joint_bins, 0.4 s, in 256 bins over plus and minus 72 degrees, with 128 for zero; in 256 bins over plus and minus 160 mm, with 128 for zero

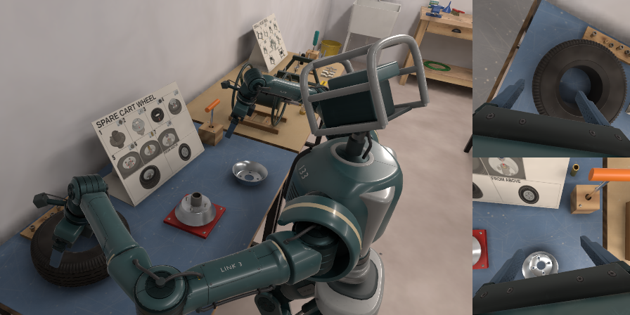R joints 80 67 -61 116 -102 99 33, 455 -324 185, 32 -8 -94, 18 -97 14, 110. L joints 86 51 -81 82 -108 80 43, 600 341 123, 36 8 -93, 21 -98 0, 100. Torso joints 383. Base. Camera 44 780 844, 27 -78 -56, -92 -39 10

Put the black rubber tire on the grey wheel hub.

128 128 128 128 128 128 128 255 128 128 127 127 128 127 128 232 128 128 128 128
